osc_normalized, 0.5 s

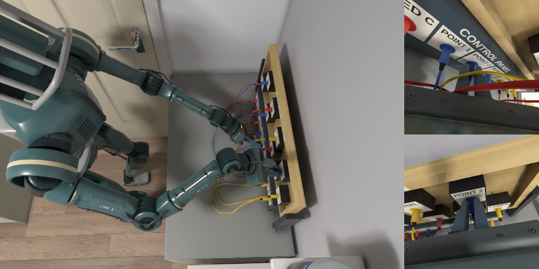R 725 -182 266, 79 3 -62, 3 -100 -1, 11. L 715 4 63, 79 -36 -50, 0 -81 59, 11. Base. Camera 498 -473 1173, -1 43 -90, 100 -3 -3

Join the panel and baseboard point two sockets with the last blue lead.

[-0.025, 0.003, -0.003, 0.000, 0.000, 0.000, 0.62, -0.022, -0.007, -0.009, 0.000, 0.000, 0.000, 1.00, 0.000, 0.000, 0.000]
